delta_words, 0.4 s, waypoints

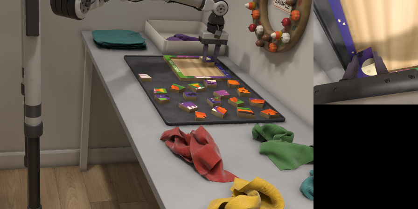R 289 625 1926, -1 100 1, -97 -1 -26, 36. Base. Camera 663, 4 41 91, 99 -11 0

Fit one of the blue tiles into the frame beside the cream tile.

R right 2 down 5 away 4 tipaway 0 close 8
